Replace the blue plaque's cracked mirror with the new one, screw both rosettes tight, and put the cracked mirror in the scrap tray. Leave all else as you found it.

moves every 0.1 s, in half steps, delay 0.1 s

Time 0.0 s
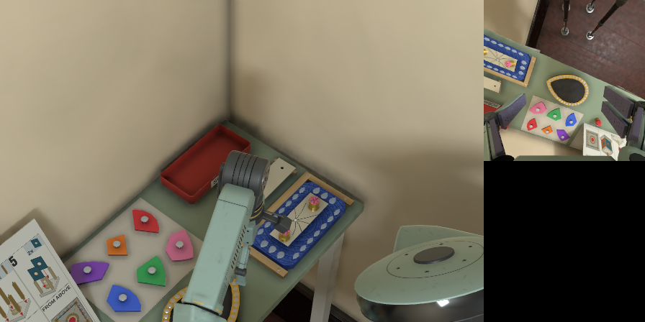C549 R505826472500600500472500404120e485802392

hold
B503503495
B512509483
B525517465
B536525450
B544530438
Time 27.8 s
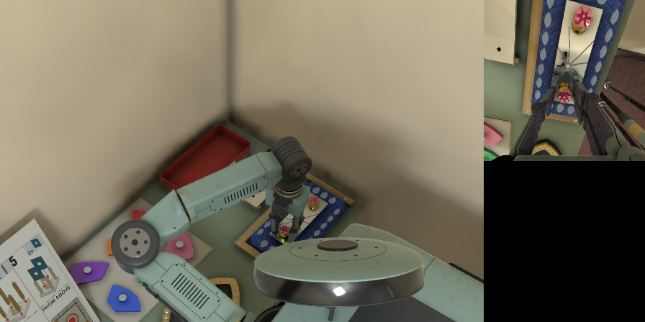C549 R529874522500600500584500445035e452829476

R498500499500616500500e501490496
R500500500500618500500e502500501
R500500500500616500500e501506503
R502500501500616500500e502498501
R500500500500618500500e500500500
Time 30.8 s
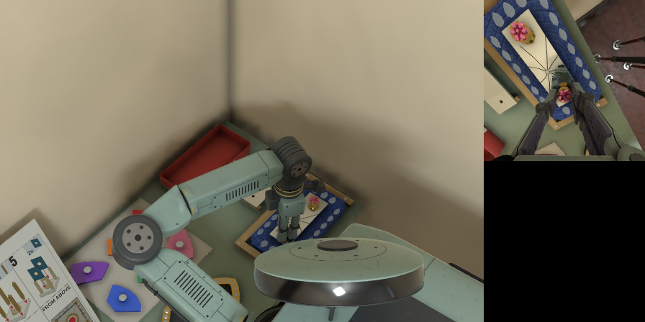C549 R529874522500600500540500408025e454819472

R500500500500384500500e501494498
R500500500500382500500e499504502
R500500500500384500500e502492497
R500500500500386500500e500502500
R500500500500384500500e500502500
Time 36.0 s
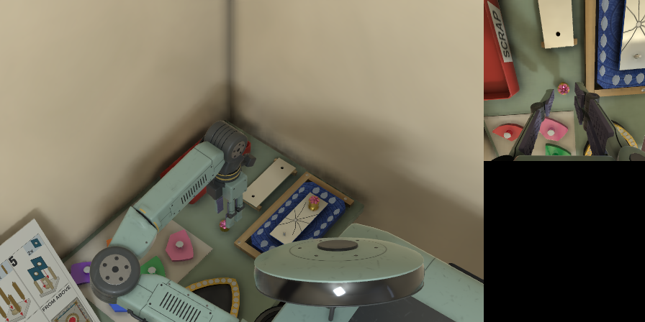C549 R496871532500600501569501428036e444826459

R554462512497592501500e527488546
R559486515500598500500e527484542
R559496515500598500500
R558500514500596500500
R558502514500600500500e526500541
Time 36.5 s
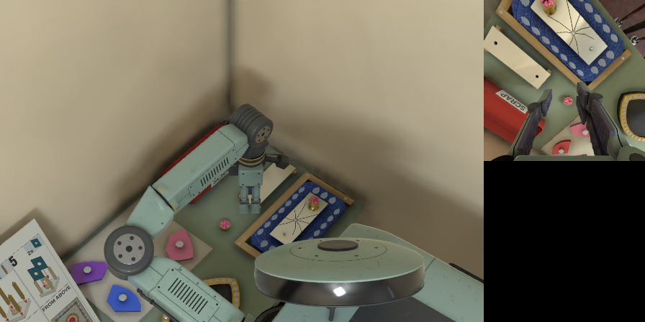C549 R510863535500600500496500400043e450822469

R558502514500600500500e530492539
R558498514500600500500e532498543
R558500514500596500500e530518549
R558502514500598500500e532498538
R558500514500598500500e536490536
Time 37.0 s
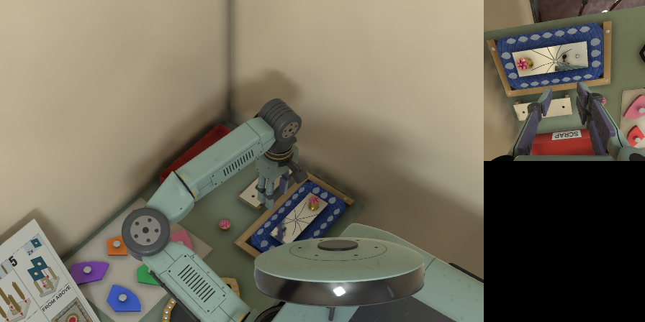C549 R525864539500600500420500439043e457824481

R558498514500598500500e537500539
R561500514501598498500e536516543
R558502514500596500500e538494533
R558504514500598500500e540492531
R552508513500588500500
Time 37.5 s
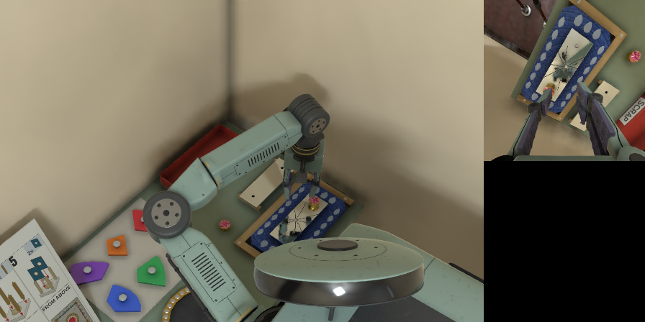C549 R540864543499600500403499522043e467823491

R541520510500570500500
R527524506500548500500
R513520502501522498500
R503514499501506498500
R497508501
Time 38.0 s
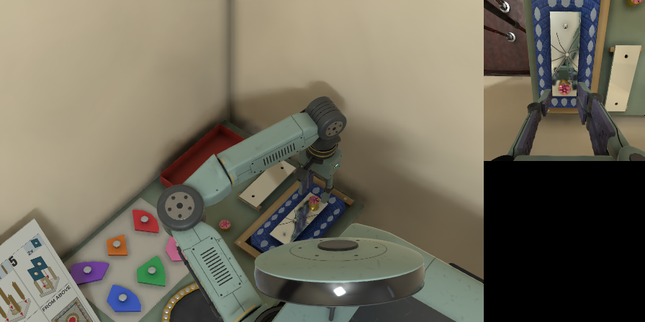C549 R548868544500600500422500563043e474827497

R499504502
R500502500
hold
hold
R500512500
R500524500
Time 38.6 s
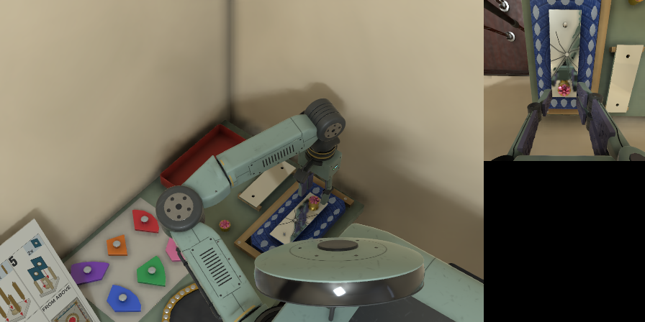C549 R547869544500600500422500563043e473827497

R500530500
R500526500
R500516500
hold
hold
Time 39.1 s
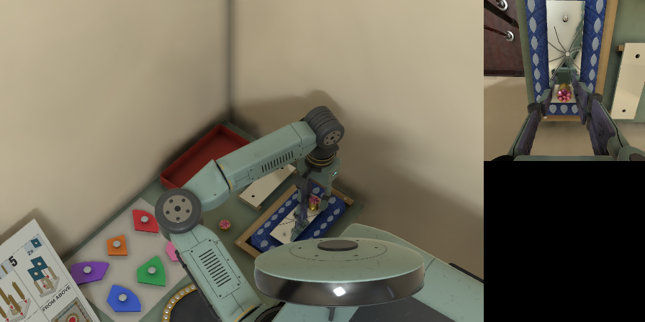C549 R547875544500600500422500563043e472830497

R501500498500500500471
hold
R500500500
hold
hold
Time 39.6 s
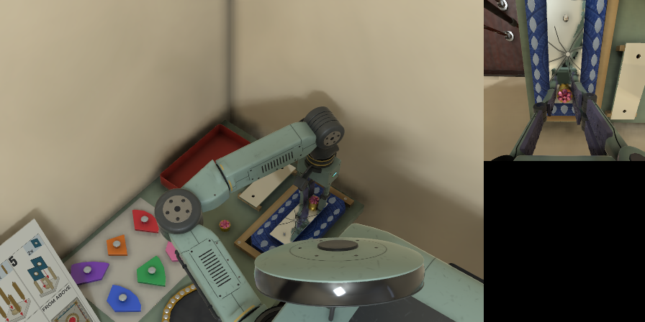C549 R547875544500600500422500563026e472830497

hold
hold
hold
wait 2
R500500500500454500500
R500500500500406500500
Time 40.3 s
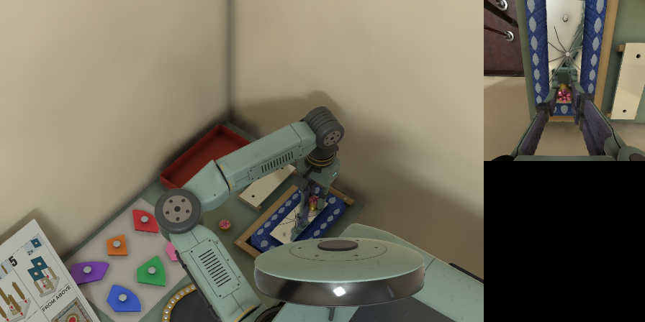C549 R547875544500600500422500563025e472830497

R500500500500384500500
R500500500500384500500
R500500500500382500500
R500500500500382500500
R500500500500384500500
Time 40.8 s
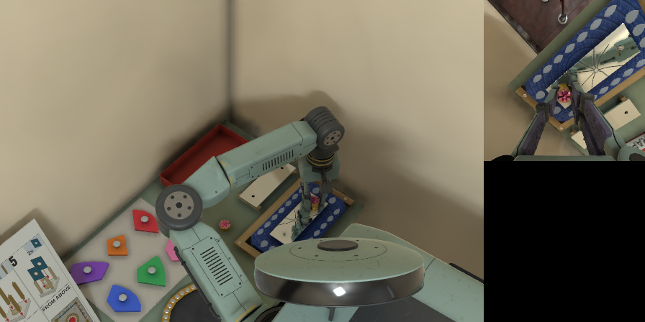C549 R547875544500600500404500474025e472824495

R500500500500382500500
R500500500500384500500e501494498
R500500500500382500500
R500500500500382500500e499506502
R500500500500382500500e500502500
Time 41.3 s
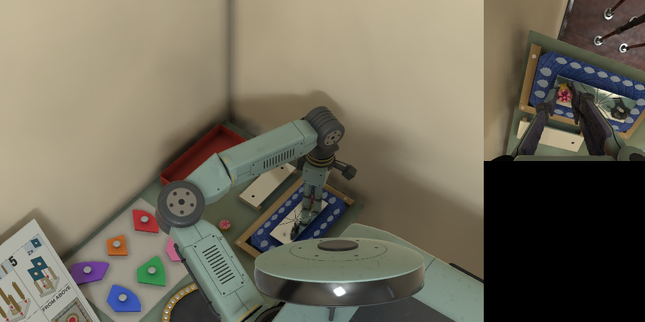C549 R547875544500600500474500403025e473819493

R500500500500382500500e500500500
R500500500500382500500e499504502
R500500500500384500500
R500500500500382500500e499506502
R502500501500382500500e500502500
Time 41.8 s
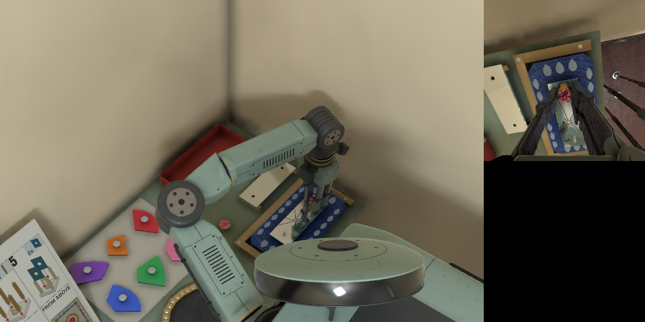C549 R547875544500600500571500429025e473819493

R502500501500380500500e501496498
R502500501500382500500e500500500
R500500500500384500500
R500500500502384501500e499506502
R500500500502382501500e499504502
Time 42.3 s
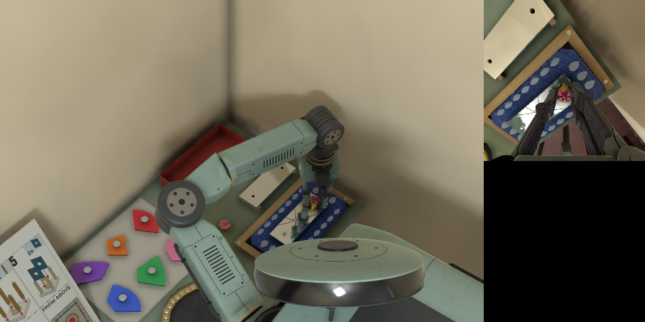C549 R547875544500600500597500526025e473818493

R500500500500380500500e500498500
R500500500500382500500e500500500
R500500500500382500500
R500500500500392500500
R500500500500430500500
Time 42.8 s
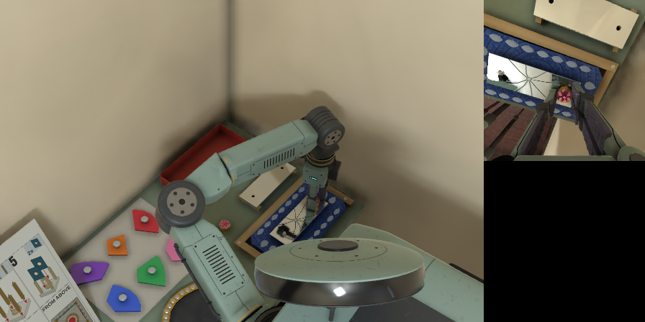C549 R547875544500600500525500597025e473818493

R500500500500472500500
hold
hold
R500500500500504500510
R500500500500516500500e497512505
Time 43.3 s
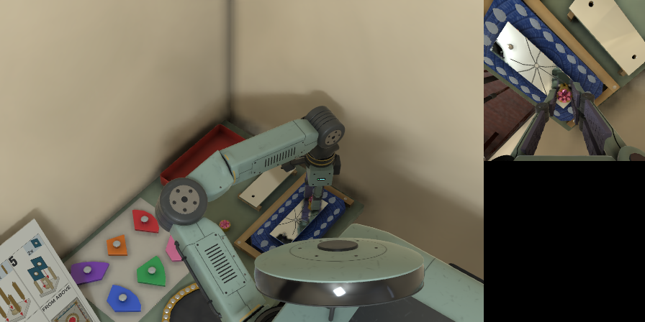C549 R547875544500600500494500600025e474815492

R500500500500552500500
R500500500500592500500
R500502500500612500500
R500500500500616500500
R500500500500616500500
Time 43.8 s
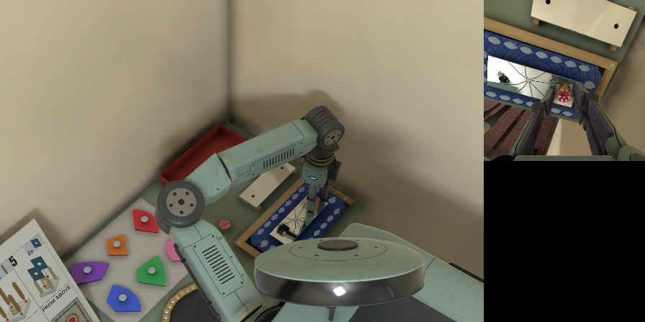C549 R547875544500600500548500588035e473821494

R500500500500618500500e498534511
R500502500500616500500
R500500500500614500500
R500500500500616500500
R500500500500616500500e502500501
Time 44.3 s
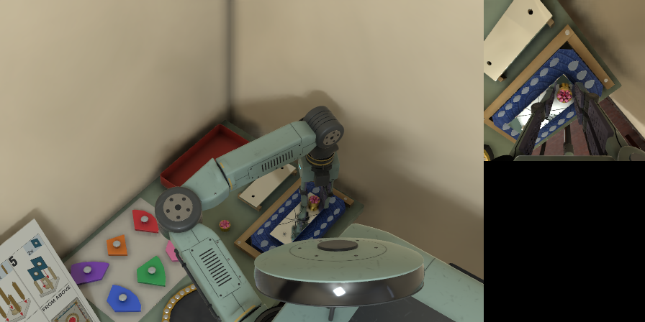C549 R547875544500600500600500503035e472828496

R500502500500618500500
R500500500500618500500
R500500500500618500500e500500500
R500500500500616500500e499490497
R500498500500618500500
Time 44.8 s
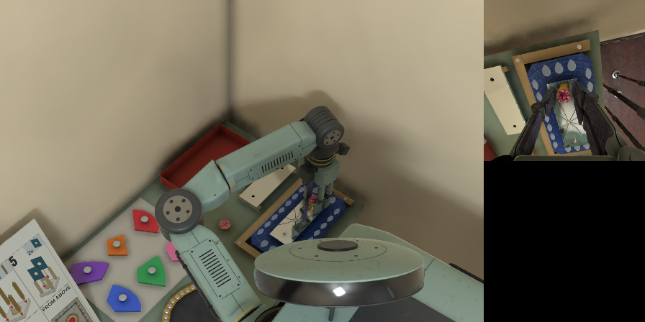C549 R547875544500600500554500416035e472830497

R500500500500616500500e499510502
R500502500500614500500e499492497
R500500500500618500500
R500498500500616500500
R500502500500616500500e499494497
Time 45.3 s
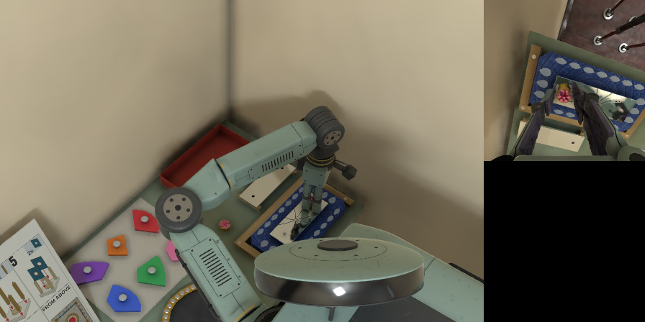C549 R547875544500600500454500411035e472829497

R500500500500618500500
R500498500500616500500
R500500500500618500500e500500500
R499502502500616500500e498490496
R500498500500616500500
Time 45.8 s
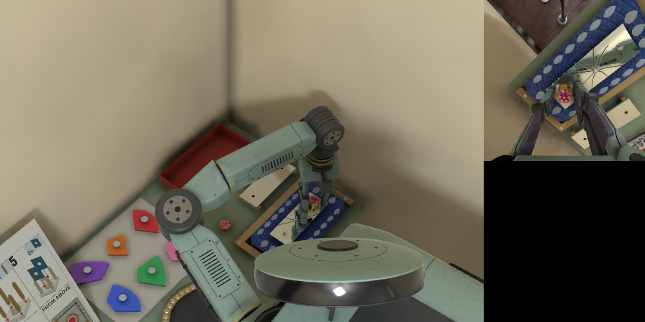C549 R547875544500600500400500495035e472830497

R500500500500610500482
R500502500500568500500
R501500498500514500500
R500500500500452500500
R500500500500408500500
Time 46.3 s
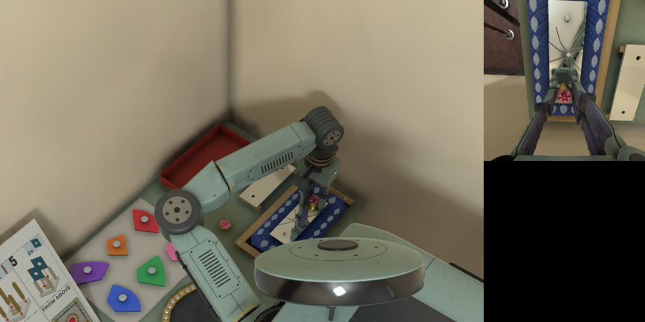C549 R547875544500600500420500560026e472832497

R500500500500386500500
R500500500500384500500
R500500500500382500500
R500500500500382500500
R500500500500382500500
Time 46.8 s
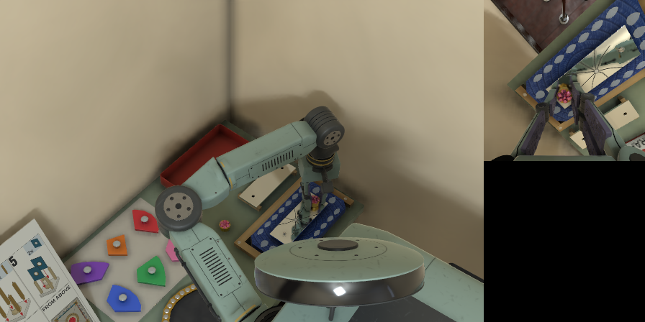C549 R547875544500600500404500471025e472826496

R500500500500382500500
R500500500500382500500
R500500500500382500500e501490496
R500500500500382500500
R500500500500384500500e499508502
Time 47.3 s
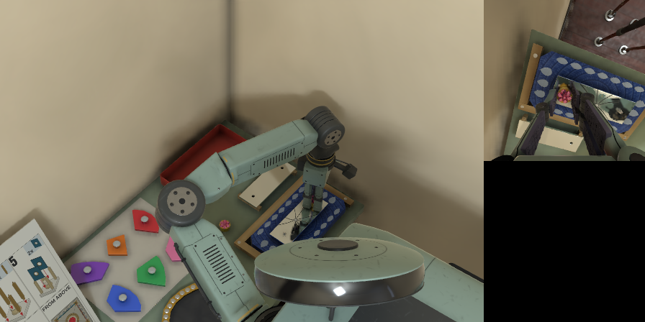C549 R547875545500600500476500403025e473819493

R500500500500384500500e497504501
R500500500500384500500e498500499
R500500500500384500500e498500499
R500500500500384500500
R501500498500384500500e497506501
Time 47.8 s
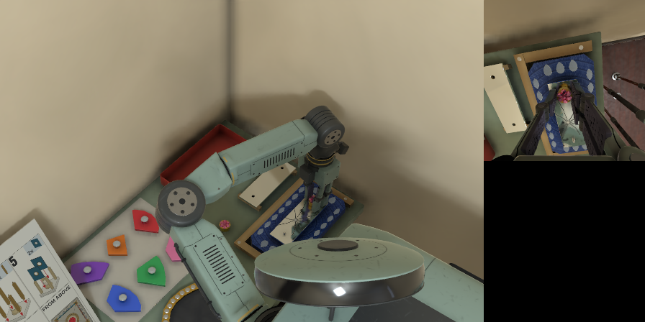C549 R547875545500600500572500431025e473819493

R501500498500384500500e497506501
R500500500500382500500e498500499
R500500500500382500500e500500500
R500500500500384500500
R500500500500386500500e499506502
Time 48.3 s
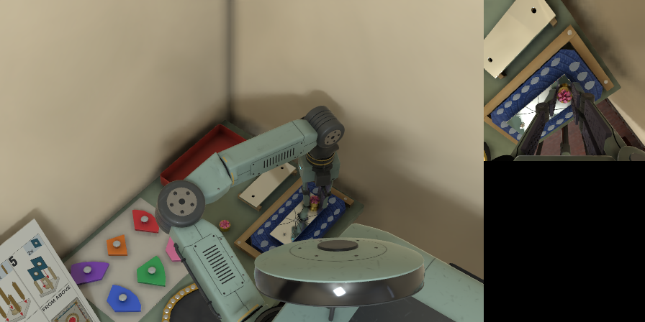C549 R547875544500600500596500528025e473819493

R500500500500384500500e499504502
R500500500500384500500e500498500
R500500500500382500500e502500501
R500500500500392500500
R500500500500430500500e503494499
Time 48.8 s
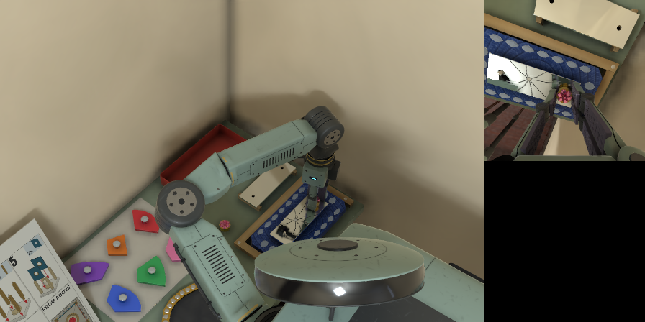C549 R547875544500600500526500597025e473819493

R500500500500470500500
hold
hold
R502500501500504500510
R500500500500514500500
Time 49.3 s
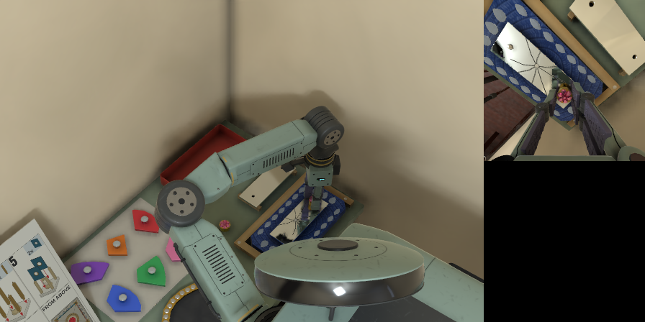C549 R547875544500600500494500600025e473818493

R500500500500552500500
R500500500500592500500
R500500500500612500500
R499500502500618500500
R500500500500616500500e499534512
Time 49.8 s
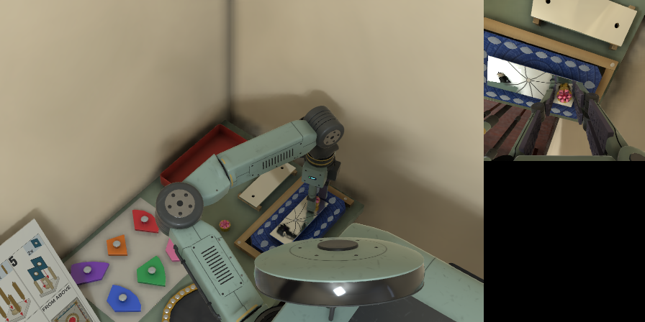C549 R547875544500600500548500588035e472822494

R502500501502618501500
R500500500502616501500
R500500500500618500500
R500500500500616500500e500500500
R500502500500618500500
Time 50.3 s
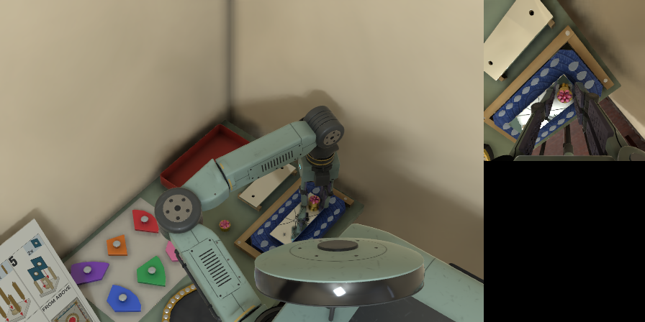C549 R547875544500600500600500504035e472829497

R500500500500618500500
R500500500500616500500e500498500
R500500500500616500500e499490497
R500498500502618501500
R500502500500618500500e500502500
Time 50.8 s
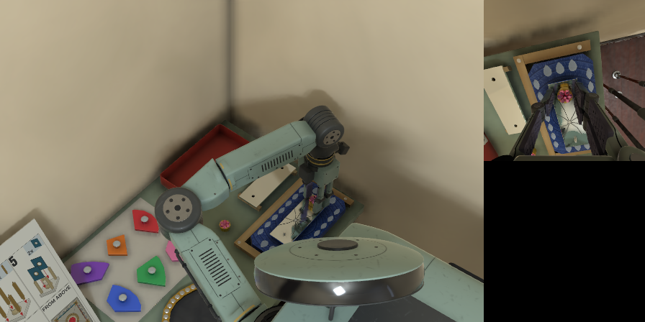C549 R547875544500600500554500416035e472829497

R500502500500614500500e499492497
R500498500500614500500
R500500500500616500500e501510503
R500502500500618500500e501494498
R500500500500614500500
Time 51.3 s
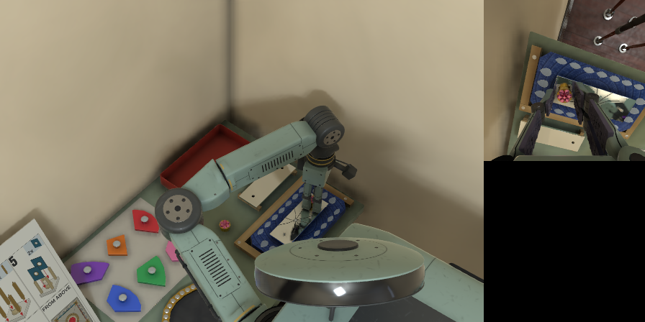C549 R548875544500600500453500411035e472830497

R500498500500616500500
R500500500500618500500e500498500
R499500502500618500500e499490497
R500498500500618500500
R500502500500616500500
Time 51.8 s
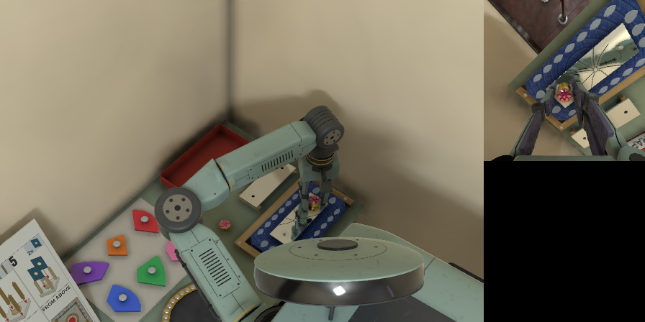C549 R547875545500600500400500495035e472829497

R500502500500608500482
R501500498500566500500
R500500500500514500500
R500500500500452500500
R500500500500408500500
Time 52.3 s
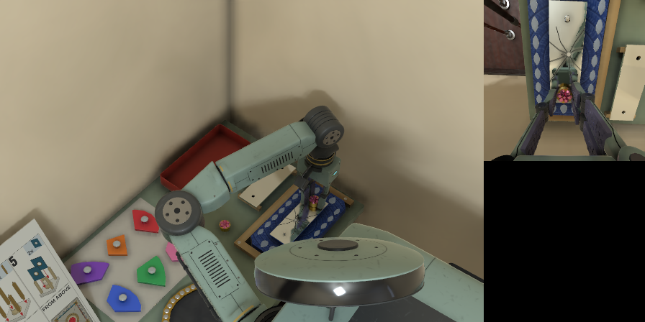C549 R548875544500600500420500559026e472833498

R500500500500388500500
R500500500500384500500
R500500500499386502500
R500500500499382502500
R500500500500384500500
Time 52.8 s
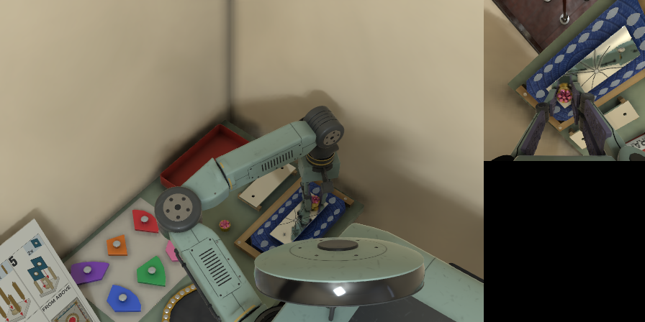C549 R547875544500600500404500471025e472827496

R500500500500384500500
R500500500500382500500
R500500500500382500500
R500500500500384500500e502492497
R500500500500384500500
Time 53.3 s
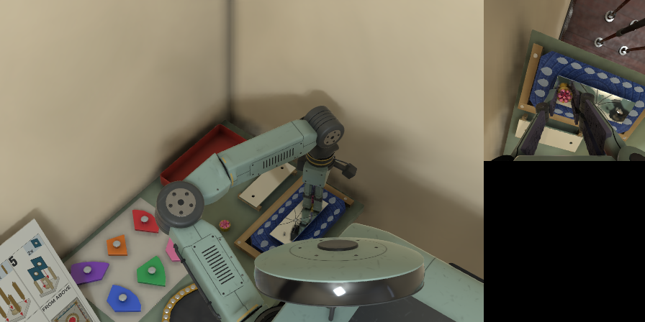C549 R547875544500600500477500403025e473819493

R500500500500384500500e501504503
R500500500500384500500e499508504
R500500500500384500500
R500500500500384500500e502500501
R500500500500380500500e500500500
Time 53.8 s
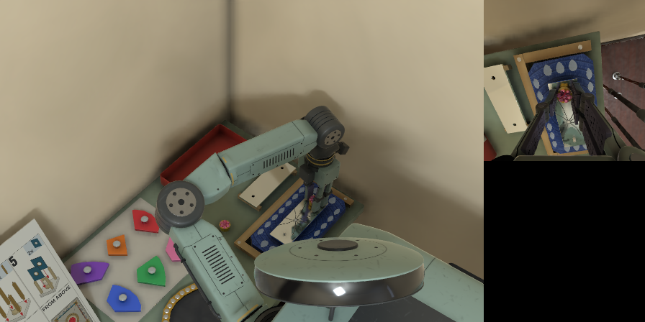C549 R547875544500600500571500430025e473819493

R500500500500384500500e499506502
R500500500500384500500e500502500
R500500500500386500500
R500500500500382500500e500500500
R500500500500382500500e499502502
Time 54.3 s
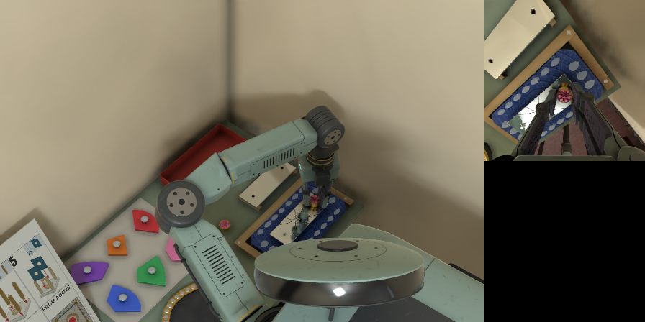C549 R547875544500600500596500526025e473818493

R502500501500382500500e498508503
R502500501500382500500e500500500
R500500500500382500500
R500500500500390500500e504476491
R500500500500428500500
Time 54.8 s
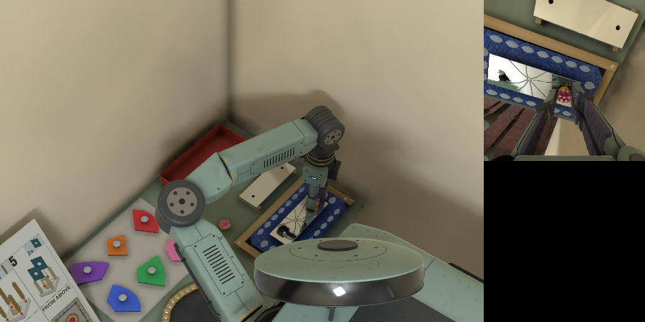C549 R547875544500600500526500596025e473818493

R500500500500472500500
hold
hold
R500500500500506500510
R500500500500516500500
